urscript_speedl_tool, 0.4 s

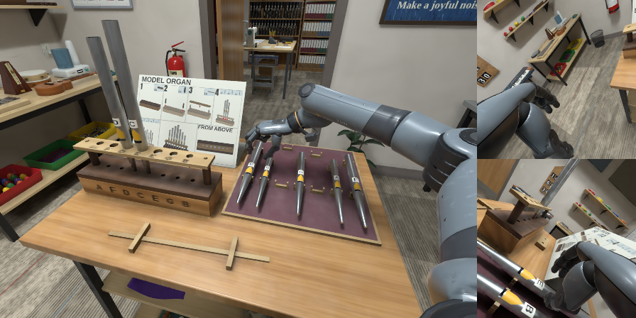R 64 385 638, -32 94 9, -91 -33 24, 37, tips 16 20 123, 26 73 125, 6 74 125, -13 41 67. L -574 187 91, 0 100 1, 69 1 -73, 68, tips 17 -4 124, 27 -89 125, 6 -89 125, -13 -40 66. Base. Head -25 33. Camera 475, 0 54 84, 100 0 0

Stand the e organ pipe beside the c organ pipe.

speedl(in_tool([-0.002, 0.001, 0.026, 0.00, 0.01, 0.00]), a=5) # right
rq_move(168) # right
set_thumb([0.001, 0.011, -0.001]) # right
set_index([0.000, -0.010, -0.001]) # right
set_middle([0.000, -0.007, -0.001]) # right
set_ring([0.000, 0.000, 0.000]) # right
speedl(in_tool([0.000, 0.000, 0.000, 0.00, 0.00, 0.00]), a=5) # left
rq_move(75) # left
set_thumb([0.000, 0.000, 0.000]) # left
set_index([0.000, 0.000, 0.000]) # left
set_middle([0.000, 0.000, 0.000]) # left
set_ring([0.000, 0.000, 0.000]) # left
set_base([0.000, 0.000, 0.000])
set_head([0.00, 0.00])
